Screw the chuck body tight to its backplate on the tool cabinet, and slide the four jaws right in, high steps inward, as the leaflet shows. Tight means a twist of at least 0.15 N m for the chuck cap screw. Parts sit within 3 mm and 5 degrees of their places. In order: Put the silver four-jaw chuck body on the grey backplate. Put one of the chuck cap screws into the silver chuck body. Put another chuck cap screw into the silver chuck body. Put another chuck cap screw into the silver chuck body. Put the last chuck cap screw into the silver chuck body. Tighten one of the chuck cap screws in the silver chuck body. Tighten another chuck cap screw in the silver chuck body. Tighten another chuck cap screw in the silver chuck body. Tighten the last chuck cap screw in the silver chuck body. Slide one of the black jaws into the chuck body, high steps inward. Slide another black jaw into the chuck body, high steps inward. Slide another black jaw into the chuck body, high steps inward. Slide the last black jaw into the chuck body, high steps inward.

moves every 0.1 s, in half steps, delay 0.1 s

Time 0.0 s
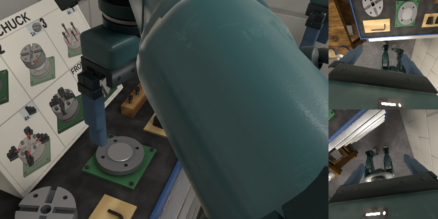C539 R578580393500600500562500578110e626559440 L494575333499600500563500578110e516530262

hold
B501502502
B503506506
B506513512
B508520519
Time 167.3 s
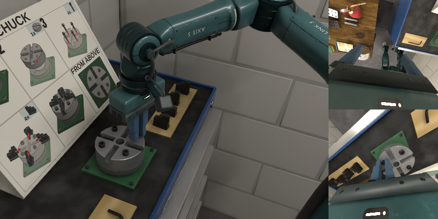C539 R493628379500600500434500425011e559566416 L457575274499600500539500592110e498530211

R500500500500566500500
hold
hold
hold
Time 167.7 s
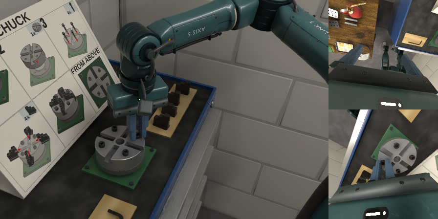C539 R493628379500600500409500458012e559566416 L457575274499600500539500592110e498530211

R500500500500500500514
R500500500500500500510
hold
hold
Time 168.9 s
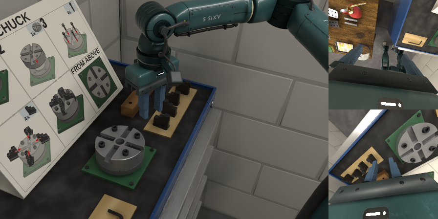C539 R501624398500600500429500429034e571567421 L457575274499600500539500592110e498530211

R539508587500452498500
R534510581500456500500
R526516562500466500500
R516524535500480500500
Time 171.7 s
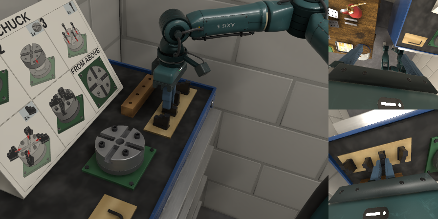C539 R511635418501600501462501408011e586573425 L457575274499600500539500592110e498529211

R495440472
R492464441
R487486413
R485500395
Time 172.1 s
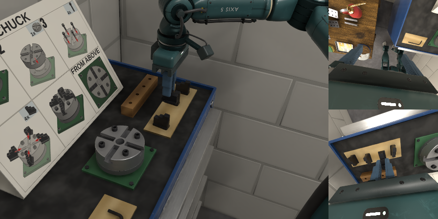C539 R510623412500600501462501408011e584569424 L457575274499600500539500592110e498530212

R483500391
R483500391498498500500e444484484
R485500393e442482480
R486500399e439486476
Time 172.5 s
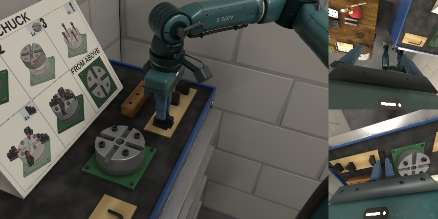C539 R506623389500600501462501407011e574566422 L457575274499600500539500592110e498529212

R487502409e441490474
R486508437
R485514467
R489510487
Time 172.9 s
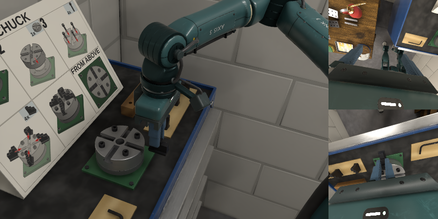C539 R503624370500600501463501407011e562564417 L457575274499600500539500592110e498530211

R496504496
hold
hold
R492500503
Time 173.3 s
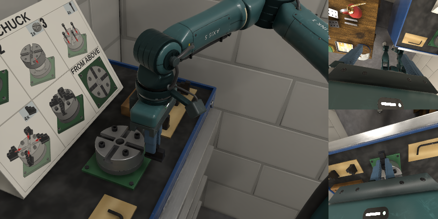C539 R502625368500600500463500407011e559565416 L457575274499600500539500592110e498530211

R486502505
R488502505
R494500503
R496502500
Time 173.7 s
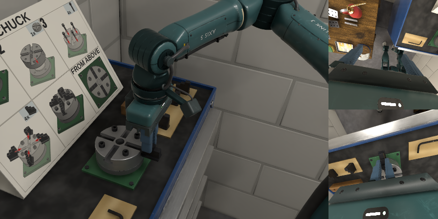C539 R500626369501600500463500407011e559565416 L457575274499600500539500592110e498530211

R496504500
R496506502
hold
R496504502
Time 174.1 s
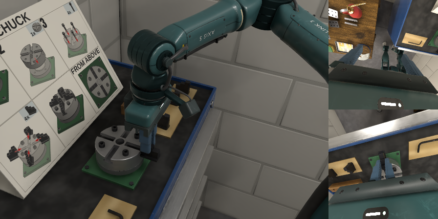C539 R499626369500600500463500407011e558565416 L457575274499600500539500592110e498530211

R492504503
hold
hold
hold
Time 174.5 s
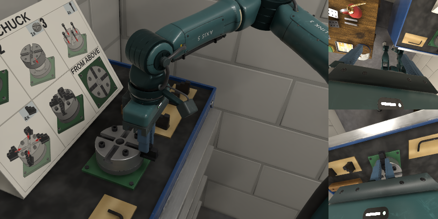C539 R498626370500600500463500407011e558565415 L457575274499600500539500592110e498530211

R492502503
R484500506
R479498508
R477498510
R477498508
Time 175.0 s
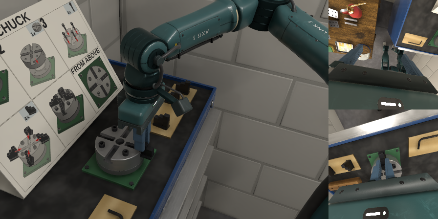C539 R496626371500600500463500407011e556566415 L457575274499600500539500592110e498530211

R479500508
R482500506
R486498505
hold
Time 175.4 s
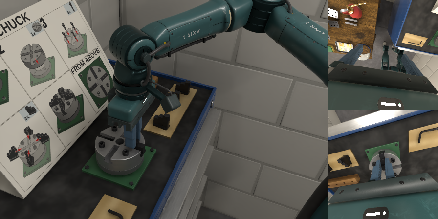C539 R491626373500600500463500407011e554566413 L457575274499600500539500592110e498530211

hold
hold
R496500502500500502515
R496500502500500502510
hold
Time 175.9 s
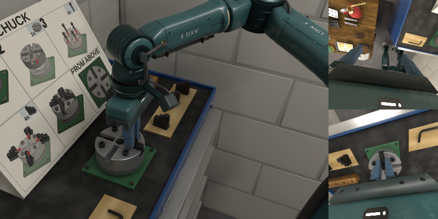C539 R491626373501600500463500407013e554566413 L457575274499600500539500592110e498530211

hold
R502496500
R502476502
R505460510
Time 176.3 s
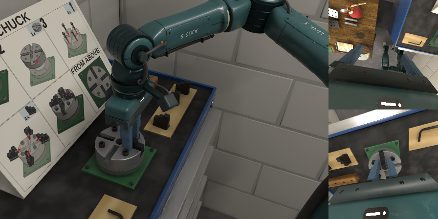C539 R490626373500600500463500407021e554566413 L457575274499600500539500592110e498530211

R516466535
R528486563500500500512
R539498587e566502534
R546502598
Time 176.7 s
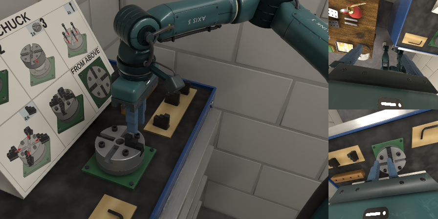C539 R494620380500600500463500407027e560564416 L457575274499600500539500592110e498530211

R548502602
R546502600
R546504602
R547504604
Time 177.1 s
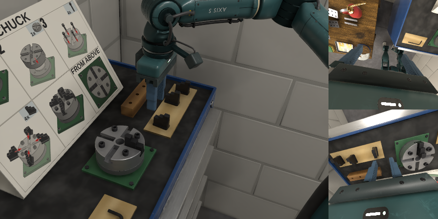C539 R504620401500600500463500407033e576567423 L457575274499600500539500592110e498530211

R546502602
R546502602502500500500
R546502602e551508505
R544504598e540504502
